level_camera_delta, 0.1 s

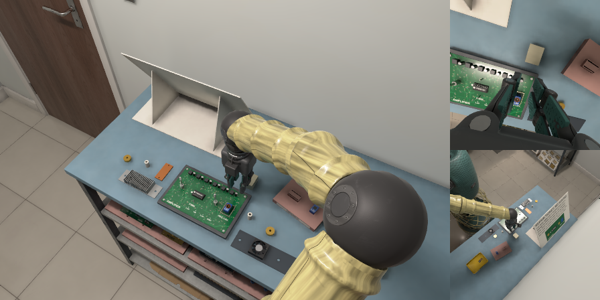R 16 905 583, 1 100 0, 87 -1 -50, 26. Base. Camera 997, -2 79 61, 100 3 0

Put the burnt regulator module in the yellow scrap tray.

R479492468499500500500 B500500500
